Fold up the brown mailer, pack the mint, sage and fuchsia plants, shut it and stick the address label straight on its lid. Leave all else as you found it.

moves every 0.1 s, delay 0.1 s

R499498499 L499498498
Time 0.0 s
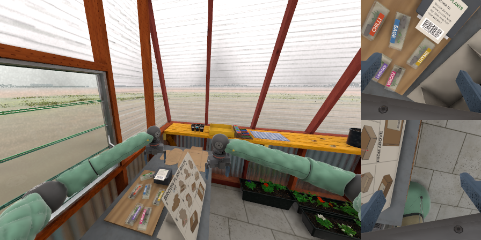C515 R551621397500600500599500515110e657581330 L457622432500600500599500515110e375594339 E491515

R499498499 L499498499 E499510
E496536
E493568
E490594
E489603
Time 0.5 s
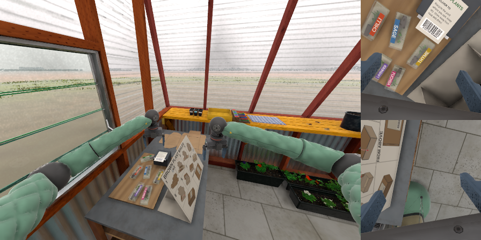C528 R547617400500600500598500517110e655577335 L453618432500600500598500517110e373590337 E489528

E490592
E493561
hold
hold
hold
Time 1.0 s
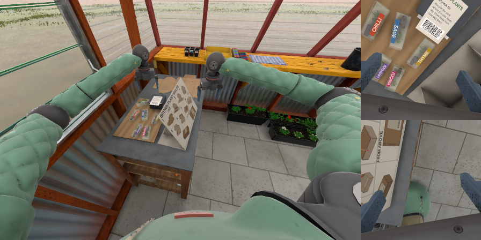C546 R541612405500600500598500521110e651572344 L446612434500600500598500521110e369585336 E487547

hold
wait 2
R499493498500498500460 L518474491496495489460e502480507
R499488497499496500500 L537450484492490479500e501471508
R499499498500500500500 L499501498500500500500
hold
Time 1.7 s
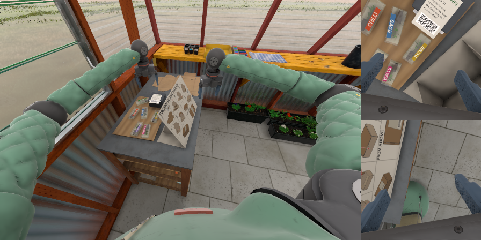C547 R541610405500600499597500524074e650571345 L447610433503600499597497523082e368583337 E487547

hold
hold
hold
hold
B500497501
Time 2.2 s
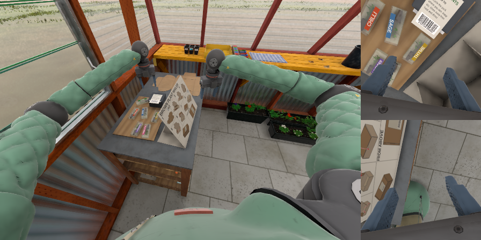C547 R541612405500600499598500522070e651572344 L448611433504600498597497523070e369583337 E487547

B499492504
B499486509
B499479512
B498472515
B498466519
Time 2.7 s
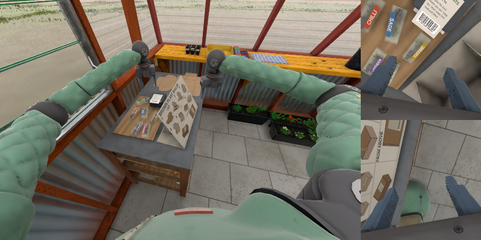C547 R542611405500600500598500522070e653572345 L449611433504600498597497523070e371583336 E487547

B498461522
B498457524
B497453526
B497450527
B497447529
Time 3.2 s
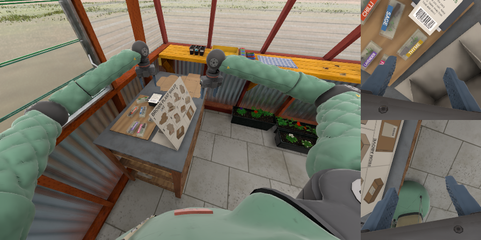C547 R541612405500600499598500522070e651572344 L449611433504600498597497523070e369583337 E487547

B498446530
B498446530
B497445530
B497446530
B498450528
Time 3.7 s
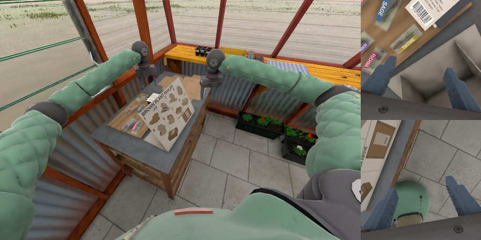C547 R541612405500600499598500522070e652572346 L448611433504600498597497523070e370583336 E487547

B498452527
B497454525
B498459523
B498466519
R498498499 B498470517
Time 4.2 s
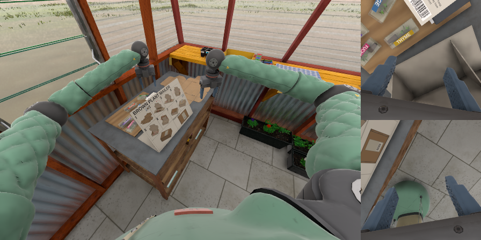C547 R541612405500600499598500522070e650572344 L448611433504600498597497523070e368583337 E487547

B499476514
B499483510
B499489506
hold
hold
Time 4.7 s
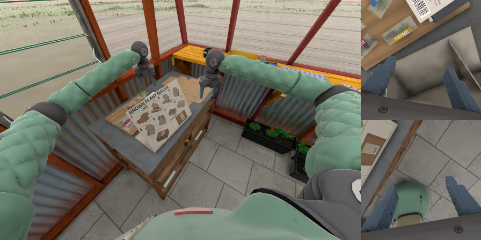C547 R540612405500600499598500522070e650572344 L448611433504600498597497523070e368583336 E487547

hold
hold
hold
R501499497499502501500 L501497497500499498500
R500503490491510508500 L500488490498494488500e490496495
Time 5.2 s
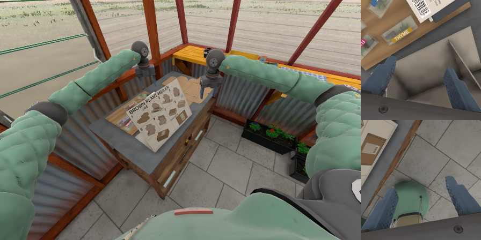C547 R541612405500600499598500522070e651572344 L448610433504600498597496523070e369583336 E487547

R499506484482519516500 L501476482495489477500e480502486
R498503481476526520500 L502464476493485470500
R495496482473530520500 L506457472490483467500
R492487487470532520500 L508448471487481466500
R490479493469533520500 L510442471483481465500
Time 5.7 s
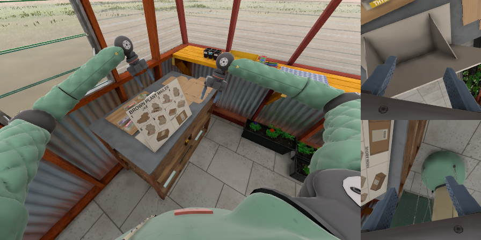C547 R540612397463588471592530474070e660576334 L450594422549587493578460548070e356591326 E487547

R487471499466534520500e510506486 L510435470478480463500
R486464506464534520500 L509430471474480463500
R484458513461534519500 L506427473470480464500
R484455520460531517500 L504430476466483466500
R483453527457530516500 L502432480461485466500
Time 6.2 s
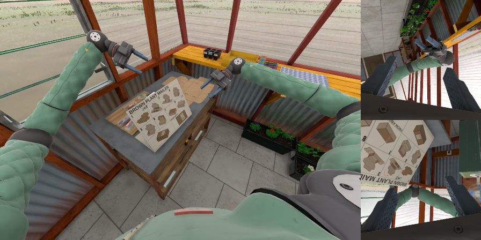C547 R534597399420548464549519415070e665578327 L455563409591542492528455585070e352602317 E487547

R482453531456528516500 L501438485458487468500
R481456534455525515500e492508508 L501447490456490470500
R480460536455522514500e489505513 L501457494454493471500
R477466536456519512500 L503470498454496474500
R474470535456517512500 L505478502452499475500e494505490
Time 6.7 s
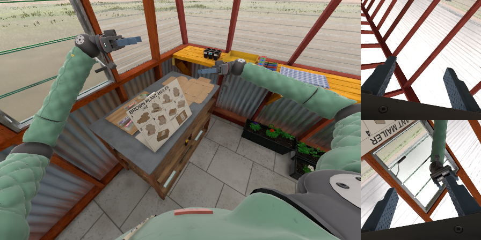C547 R525575417400502491507451413070e664580327 L456534403599486505499525597070e350612309 E487547

R471477530459514510500 L509490505454501477500
R468481527460512508500 L512500506455502479500
R466487521463510506500 L517508505458503482500
R465490516466509504500 L519513504460504485500
R466493511469508502500 L521518502463505487500
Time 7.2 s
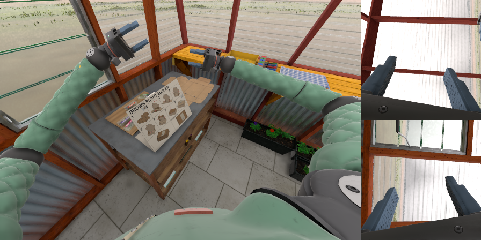C547 R510564435403489522505404472070e657577337 L463531406588462529523587543070e344611303 E487547

R469496507473507501500 L521520501466505488500
R482498503485505500500 L513513499480503493500
R493498500 L504504499
hold
hold
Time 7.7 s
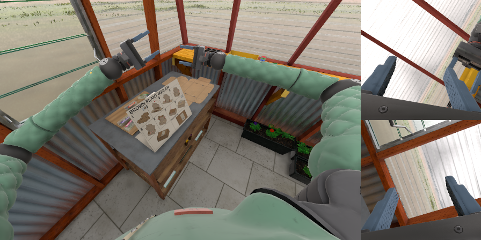C547 R499563439406497534507401509070e653566344 L471539407584464541540592498070e340603303 E487547

hold
hold
R497498497 L498497497
R497497496 L498496497
L498496497
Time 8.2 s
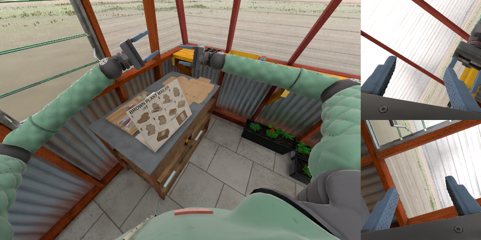C547 R499563439406497534507401509070e652565345 L471538407584464541539592499070e340603303 E487547

R499497498
hold
hold
R518500531499519500500 L475494527496482493500
R537500563498539499500 L449489554491464486500
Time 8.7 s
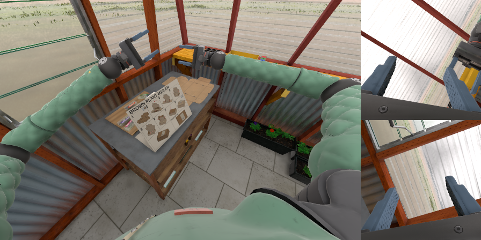C547 R499562440407497537507401509070e653565344 L470538408582464543540591500070e339603302 E487547

R528498560495538499500e487490514 L461491542486470488500e497485506
R500494539490524499500e475478526 L495498511481490493500e489460509
R482494526485516498500e468469531 L516507493475501496500e485446509
R478499521481514497500e465467531 L520516488470503497500e487447508
R480506516477513497500e464466529 L521527486467502498490e492451509
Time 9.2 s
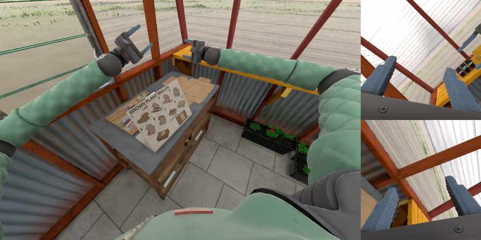C547 R505562464435508576510402519070e646556351 L461537421559473576554583488070e334589304 E487547

R483512512475514496500 L520535486465501498500e496450510
R486516507474514496500 L519540484464499499500
R487519502473514496500 L518544481463497500500
R488521496471515496500 L517548476462495501500
R489520489471515496500 L515547473463494502500
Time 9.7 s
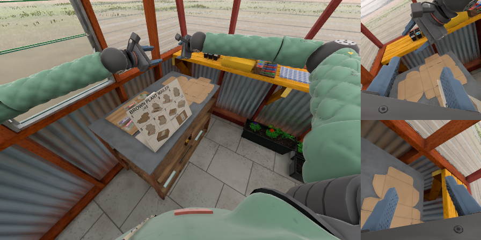C547 R496571471459551575516423561070e626537365 L473559412558527577557553438060e333561310 E487547

R488519483471515496500e460486520 L514547468463493504500e514476521
R489518478471516496500e460488518 L512545465464491506500e519480521
R488515474472516496500e461493517 L509541462466489508500e520485523
R487512470472516496500e459495517 L507538459467488510500e522488524
R487508468473516496500 L505532459470488511500
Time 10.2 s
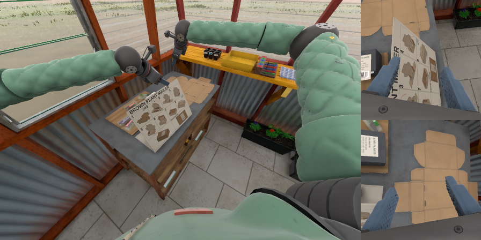C547 R490581460482587546535462586070e609530373 L479584395541576551567513427060e342551320 E487547

R485504465474516496500 L503527459473487512500
R484502464475515495500 L501523459475487514500
R483498463476514494500 L499518460477487516500e527486523
R485496469481511495500 L499511467482489514500
R493497484491505498500 L499504484492494507500
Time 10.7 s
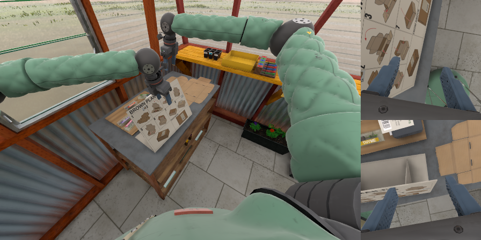C547 R482583442497600504557498582070e594528378 L480598373510598515582501442060e355543330 E487547

R498498495 L500500495
hold
R500498499500500500500
hold
hold
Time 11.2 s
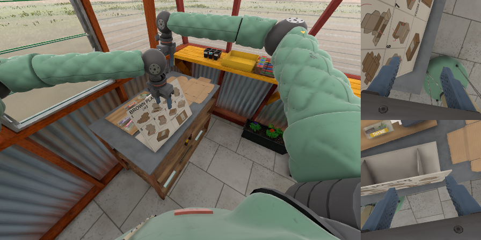C547 R481583440498600499559502580070e593528378 L479599371506599512584501445060e355543331 E487547

R501500500 L501499500
R502500500 L502500500
Re492503503
hold
hold
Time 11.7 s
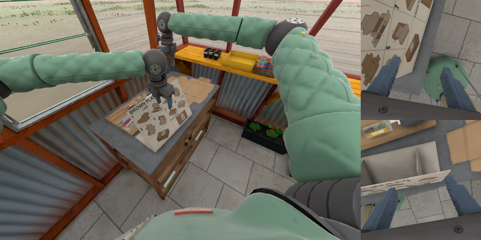C547 R481584440498600499559502580070e593528378 L480599371506599512584501445060e356543331 E487547

hold
B500499500
B502498500
B504496500
L500499500 B506493501
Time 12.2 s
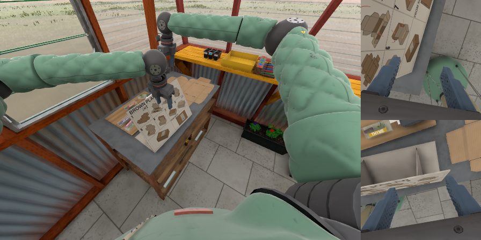C547 R481583440498600499559502580070e593528378 L480599371506599512584501445060e356543332 E487547

B507490501
B509488501
B511486501
B513483501
B515481501
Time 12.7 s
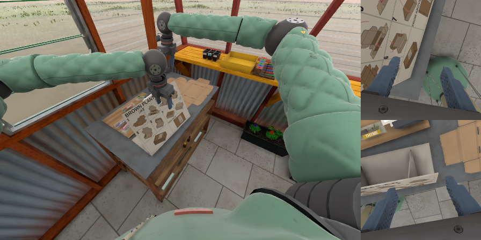C547 R481583440498600499559502580070e594528378 L480599372506599512584501445060e356543332 E487547

B517479502
B518478502
B519476502
B521473502
B522472502
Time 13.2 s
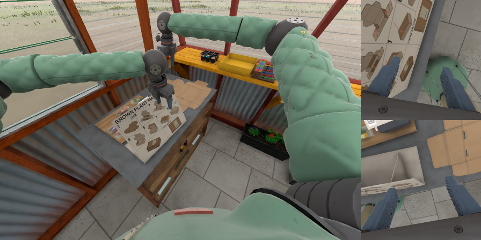C547 R481584440498600499559502580070e593528377 L480599372506599512584501445060e355543330 E487547

B523471502
B524469502
B525468503
B526467503
B527467503
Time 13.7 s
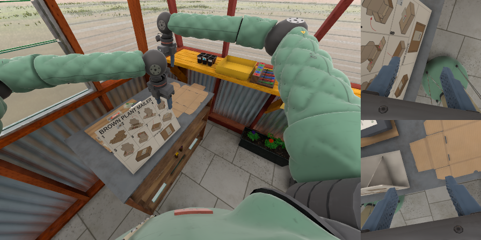C547 R481584440498600499559502580070e593528378 L480599372506599512584501445060e356543331 E487547

B527466502
B528464502
B527465503
B528464503
B528465503
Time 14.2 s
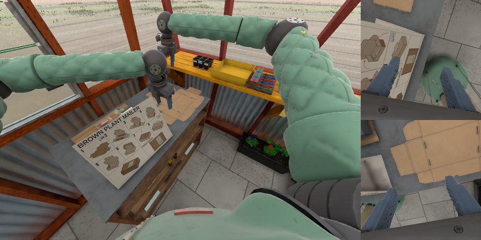C547 R481584440498600499559502580070e592528376 L480599371506599512584501445060e354543330 E487547

B529464503
B528465503
B527466503
R499498498 B527466502
B525468502
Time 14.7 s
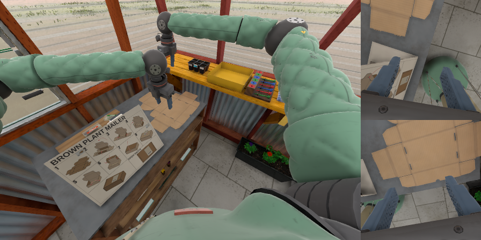C547 R481584440498600499559502580070e592528376 L480599371506599512584501445060e354543330 E487547

B525468503
B524469503
B523470502
B522473502
B521475502
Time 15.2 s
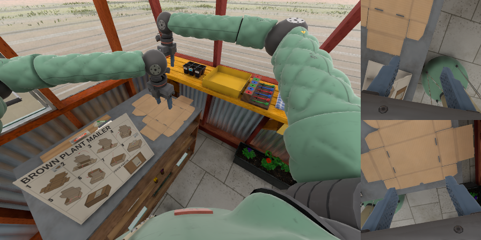C547 R481584440498600499559502580070e592528376 L480599371506599512584501445060e354543330 E487547

B520475502
B518477502
B516480501
B514481501
B512483502
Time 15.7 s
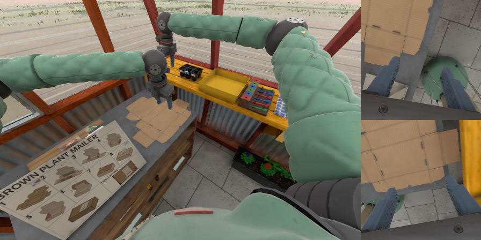C547 R481584440498600499559502580070e593528378 L480599371506599512584501445060e355543331 E487547

B511486501
B510488501
B508491501
B505494501
B503496500
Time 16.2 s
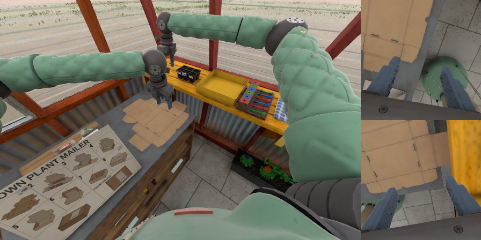C547 R481584440498600499559502580070e593528377 L480599371506599512584501445060e355543330 E487547

hold
hold
hold
hold
hold
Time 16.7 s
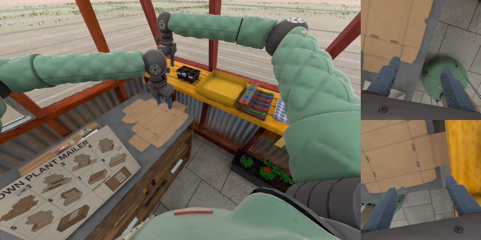C547 R481583440498600499559502580070e594528378 L480599371506599512584501445060e356543332 E487547

R500499499 Le500498500
Le502486500
Le502476499
Le502471498
Le504470498
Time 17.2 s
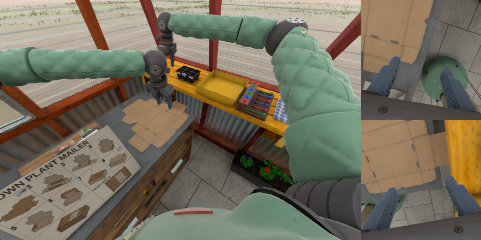C547 R481584440498600499559502580070e594528378 L480599371506599512584501445060e356537331 E487547

Le506469498
Le507470498
Le508471498
Le509472498
Le509472497
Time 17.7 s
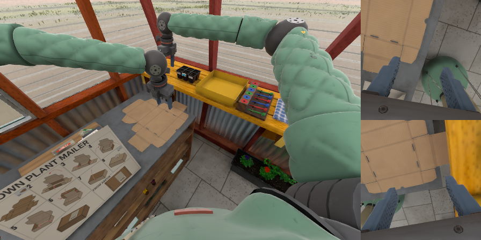C547 R481584440498600499559502580070e594529378 L480599371506599512584501445060e359518329 E487547

Le511473497
Le509482499
hold
hold
hold
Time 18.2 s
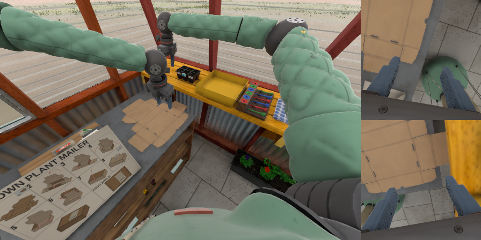C547 R481584440498600499559502580070e593528378 L480599372506599512584501445060e363504327 E487547

hold
hold
hold
Re492495501
Re490486500
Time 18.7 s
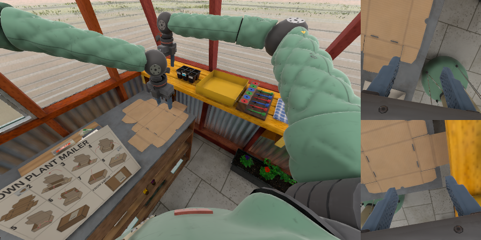C547 R481584440498600499559502580070e593527378 L480599371506599512584501445060e363504327 E487547

Re489481499
hold
hold
hold
hold
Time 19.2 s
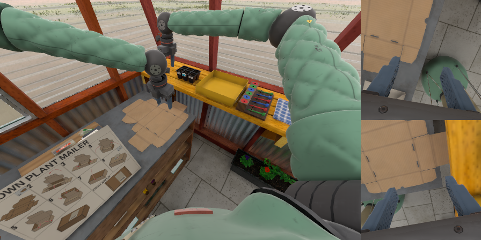C547 R481584440498600499559502580070e593521377 L480599372506599512584501445060e363504327 E487547

R493518491498502499500e486511506 L500512504500500501500
R486538483497503498500e480518509 L500525508500501502500
R483547481496504497500e477523510 L500531510500501502500
R484545482496504497500e476524510 L500530511500501502500
R485545481496504497500e478526509 L501529509
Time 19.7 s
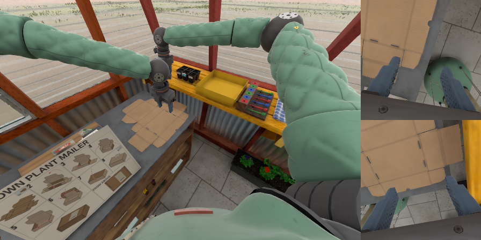C547 R476600435501600494564504577070e588525379 L480610376504599511583503444060e366509331 E487547

R486544481496504497500e476527509 L501528507500501502500
R488543484497504497500e477528508 L501528507
R489543486497503498500e478529507 L501528507500500502500
R491543488497503498500e479529506 L501528505500500502500
R492544489497503498500e477531506 L501528505501501502500
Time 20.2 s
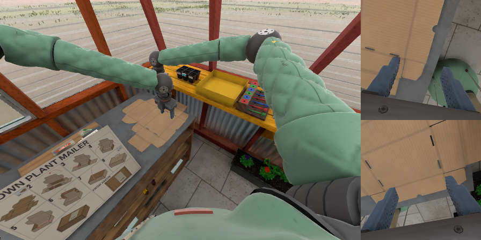C547 R469624426505599487569506572070e580537382 L481626380500599510582506443060e372517337 E487547

R493544490497503498500e478532505 L500528504
R493542491497503498500e478532504 L500527504500501501500
R493541491497503498500e477530504 L500526504500501502500
R494539491497503498500e478529502 L500525503
R497522495 L500514501
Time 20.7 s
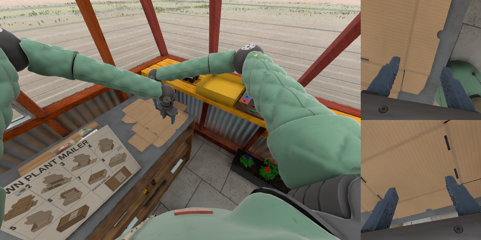C547 R465650421509598480573507567070e570552384 L481643383497599511581509442060e377527343 E487547

R499506497
hold
hold
hold
hold
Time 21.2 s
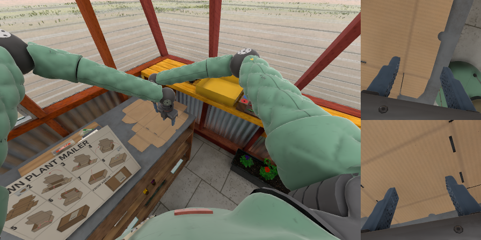C547 R465653421509598480574507567070e569553385 L481644383497599511581509442060e378528343 E487547

R496514498498502495520 L503505501498500501500
R492528496495504491500 L506511503496500502500
R490536494494504489500 L507514504496499502500
R492532496495504489500e456527497 L506513503497499502500
R496524495497502493500e468522497 L505510500498500501500
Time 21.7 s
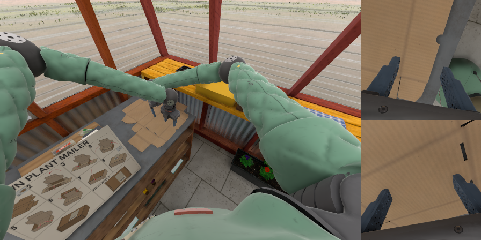C547 R462665420520594472578502563090e559561385 L483650385495600506581508442060e382532345 E487547

R500513496e483516498 L502507498
R503510497 L501507497
R503510497 L502507497
R503511497 L501505499
hold
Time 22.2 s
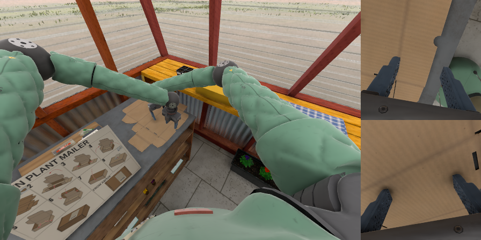C547 R461670420523593471578500562090e552565385 L484655385494600505581508442060e384536348 E487547

hold
hold
hold
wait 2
L501497500
hold
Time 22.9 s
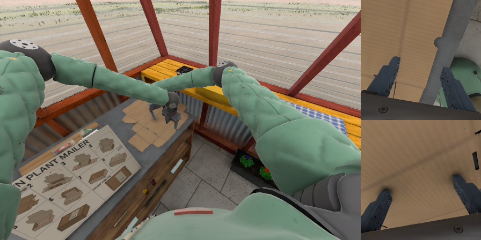C547 R461670420523593471578500562090e552565385 L484655386494600505581508442060e384536349 E487547

L500498499
hold
hold
L503517497e508513505
L506535495e513524508
L505536496
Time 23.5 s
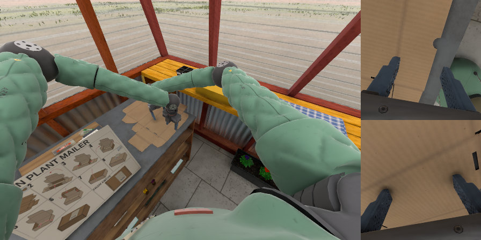C547 R461670421523593471578500562090e552565385 L486662385494600505581507442060e387540350 E487547

L500525500500500501496
L498516501
L498510500
L497503501500500499496
L497500501
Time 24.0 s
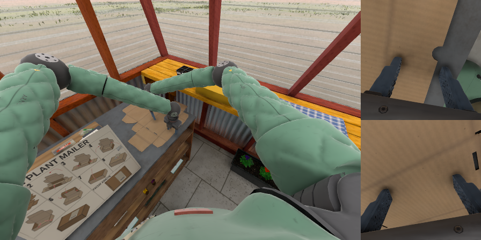C547 R461670420523593471578500562090e552565385 L485671385493600504581508442052e389546351 E487547

L498499501501500500496
L498499501
L499498501500500500496
L498498501
L497497502500500501496
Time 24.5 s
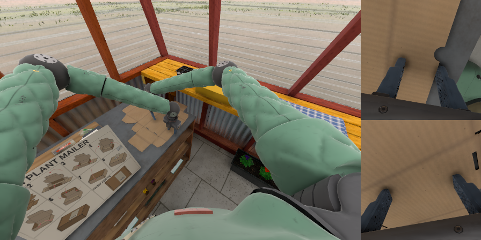C547 R461670420523593471578500562090e551565385 L485671386494600504581507442046e387546351 E487547

L496495502
L495491503501499501496
L494488504e498494499
L493485505501500501496e496491498
L491483506e497490498
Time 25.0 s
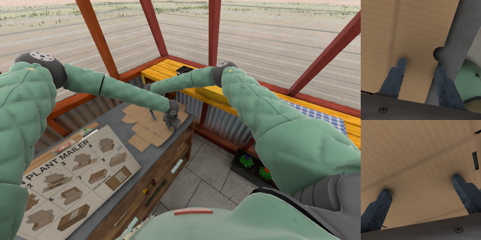C547 R461670421523593471578500562090e551566385 L484667386495600504581506441040e386544350 E487547

L489482508
L489484508
L496489502502499501496
L505496495502499501510
L508504488
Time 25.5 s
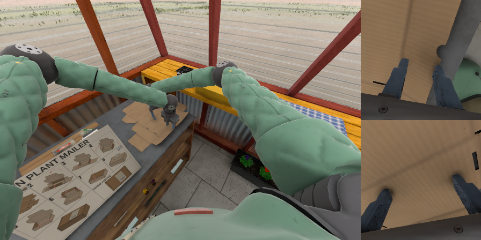C547 R461670421523593471578500562090e552565385 L483660387494600505581507442036e384539349 E487547

L506511484501500501500
L498520486e505513503
L491525490500500501500
L486515496501500502500
L484504498502500503500
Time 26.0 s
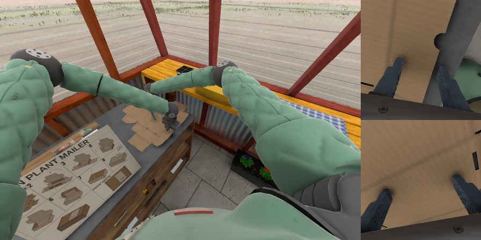C547 R461670420523593471578500562090e552565385 L482669381492600505581509442050e386542350 E487547

L488491501504500505500
L491483503504500507500
L489477506502500504500e499483498
L485475509500500498500
L479478513502501491500
